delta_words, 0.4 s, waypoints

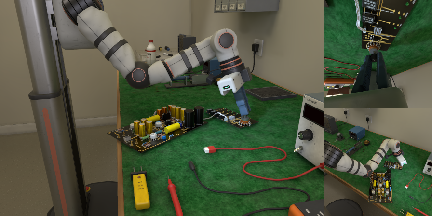R 242 276 720, 33 93 -18, 48 0 88, 17. Camera 328, -1 35 94, 100 3 0

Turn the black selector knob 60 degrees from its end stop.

R right 4 down 2 cw 18 close 8
